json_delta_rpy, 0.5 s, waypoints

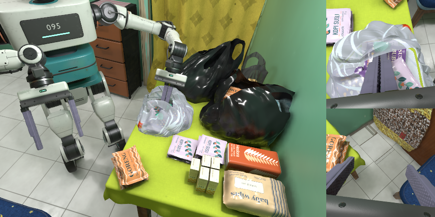R 534 -99 188, 64 -5 -77, -7 -100 0, 106. L 479 297 89, 32 -46 -83, -70 -71 12, 3. Camera 1024 -28 674, -63 38 -67, 50 87 2

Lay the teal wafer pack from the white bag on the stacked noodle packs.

{"right": {"position": {"x": -0.2, "y": -0.1, "z": 0.1}, "rotation": {"roll": 0.0, "pitch": -0.1, "yaw": 0.0}}, "left": {"position": {"x": -24.9, "y": 18.4, "z": 64.7}, "rotation": {"roll": -0.1, "pitch": 0.1, "yaw": -0.1}, "grip": 0.03}}
